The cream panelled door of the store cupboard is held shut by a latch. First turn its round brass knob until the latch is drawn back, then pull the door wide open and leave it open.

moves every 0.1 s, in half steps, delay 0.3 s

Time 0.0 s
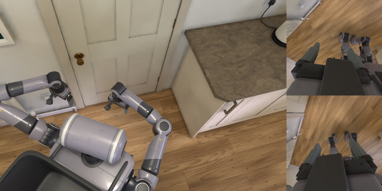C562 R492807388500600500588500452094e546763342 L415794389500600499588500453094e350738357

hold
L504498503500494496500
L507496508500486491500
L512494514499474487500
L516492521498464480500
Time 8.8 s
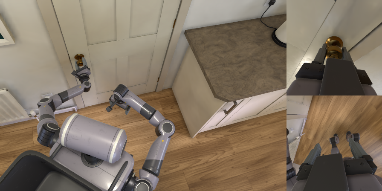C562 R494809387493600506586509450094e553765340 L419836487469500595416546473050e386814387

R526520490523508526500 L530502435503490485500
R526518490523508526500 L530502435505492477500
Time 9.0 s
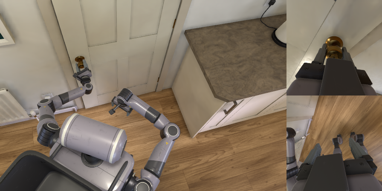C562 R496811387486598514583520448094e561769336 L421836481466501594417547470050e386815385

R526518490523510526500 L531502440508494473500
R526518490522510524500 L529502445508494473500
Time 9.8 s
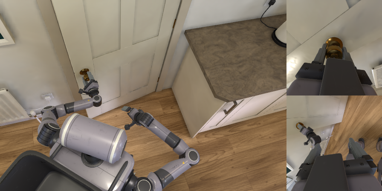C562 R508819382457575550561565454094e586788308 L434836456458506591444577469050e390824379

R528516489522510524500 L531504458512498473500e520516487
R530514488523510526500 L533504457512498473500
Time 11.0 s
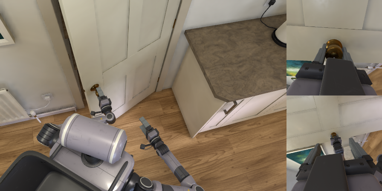C562 R529828374447510584508599493094e591799269 L457835428456501590493600495050e412841357

R505502497505502504500 L505508493
hold
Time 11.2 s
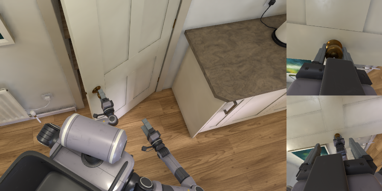C562 R531829373447503585502600498094e591799268 L460835425456500590496600498050e415841355

hold
R501500502
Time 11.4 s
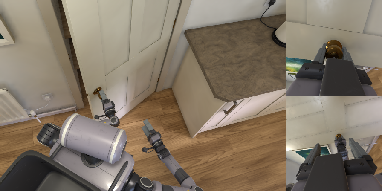C562 R532830373448500586500600500094e591800268 L461835425455500589498600499050e416842354

hold
L500500500500500500500
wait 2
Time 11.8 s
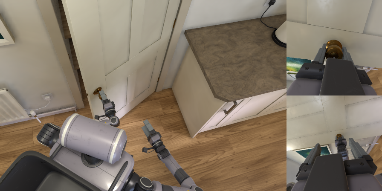C562 R532830373448500585500600500094e591800268 L461835425455499589498600500050e416842354

hold
hold
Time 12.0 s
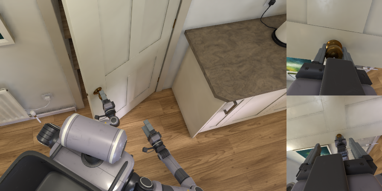C562 R532830373448500585500600500094e591800268 L460835425455500589498600499050e416842354

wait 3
L500500500500500500540
L500500500500500500540
L500500500500500500540
L500500500500500500540
L500500500500500500517
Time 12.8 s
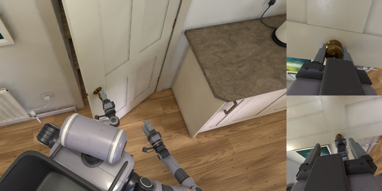C562 R532830373448500586501600500094e591800268 L460835425455499589498600500050e416842354

hold
hold
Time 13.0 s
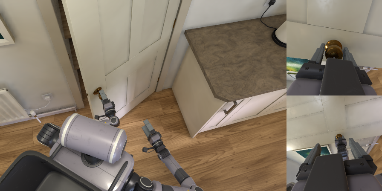C562 R532830373448500586501600500094e591800268 L460835425455499589498600499089e416842354

R491500505 L491502487501494497500
R477502513501498502500 L473506467502486495500e502510462
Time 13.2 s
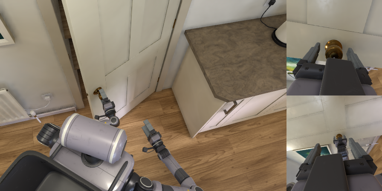C562 R532830373448500586501600500094e591800268 L460835424455499589498600499090e416842354

R461504521501496502500 L455508447501480497500e502516430
R449506528500496500500 L441508434500474500500e501516415
